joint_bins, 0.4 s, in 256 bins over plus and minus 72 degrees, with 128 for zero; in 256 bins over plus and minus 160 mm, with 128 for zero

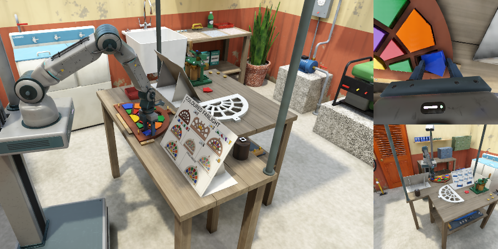R joints 5 55 17 105 -37 26 11, 549 70 29, 1 -2 -100, 48 -88 2, 56. Torso joints 615. Base. Camera 410 -1210 870, 22 82 -53, 97 -25 3

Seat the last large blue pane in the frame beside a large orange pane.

128 128 127 128 128 128 128 127 128 128 128 128
